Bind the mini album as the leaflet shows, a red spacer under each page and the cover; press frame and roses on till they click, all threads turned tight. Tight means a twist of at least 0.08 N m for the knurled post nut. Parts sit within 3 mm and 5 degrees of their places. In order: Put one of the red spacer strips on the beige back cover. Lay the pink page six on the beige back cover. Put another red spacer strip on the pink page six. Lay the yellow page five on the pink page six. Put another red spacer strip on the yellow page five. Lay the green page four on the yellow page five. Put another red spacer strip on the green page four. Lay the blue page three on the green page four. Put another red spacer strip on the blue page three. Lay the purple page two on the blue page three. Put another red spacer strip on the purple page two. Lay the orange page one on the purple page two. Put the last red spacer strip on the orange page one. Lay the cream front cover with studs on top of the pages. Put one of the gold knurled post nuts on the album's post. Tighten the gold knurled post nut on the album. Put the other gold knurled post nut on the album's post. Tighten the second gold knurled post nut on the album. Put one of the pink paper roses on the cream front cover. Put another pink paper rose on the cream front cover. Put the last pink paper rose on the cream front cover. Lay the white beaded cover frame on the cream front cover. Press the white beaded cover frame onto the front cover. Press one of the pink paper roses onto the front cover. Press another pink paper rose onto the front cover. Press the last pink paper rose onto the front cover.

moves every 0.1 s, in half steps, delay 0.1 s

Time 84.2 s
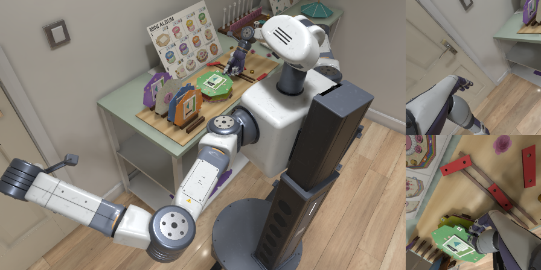C547 R534717558438524426512597521000t515542623i524553625m506552625r490543556l478542551e630661544 L399677360500600500557500418096t515512623i521394624m504394625r487393622l472396602e486652319

R497494497514500489500
R495496497513500487500
R497498497510500491500
hold
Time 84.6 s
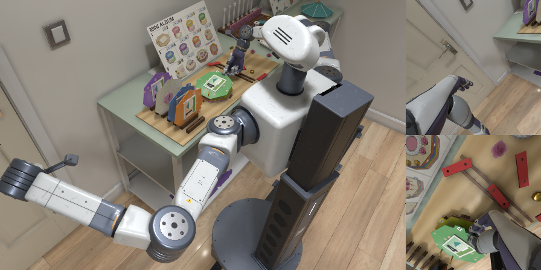C547 R533716557440535428520593530000t515542623i524553625m506552625r490543556l478542551e629658545 L399677360500600500557500418096t515512623i521394624m504394625r487393622l472396602e486652319

hold
hold
Rt503527487i496485493m498485491
Rt500501500i500499500m500499500
Rt500498500i501502500m500502500
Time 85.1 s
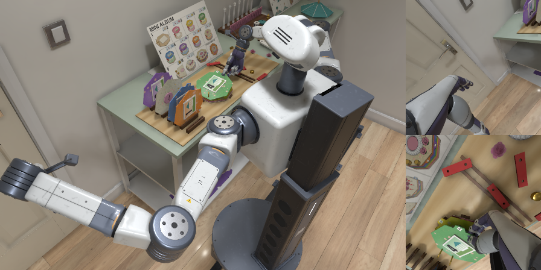C547 R533716557440536429520593531000t516542623i521553625m507552625r490543556l478542551e629657545 L399677360500600500557500418096t515512623i521394624m504394625r487393622l472396602e486652319

Rt500497499i501504500m499504500
Rt499491499i501510499m500509499r500499502l500499501
Rt499490500i501510500m499510499r500498504l501497503
Rt500494501i501504500m500506500r500499503l500499504
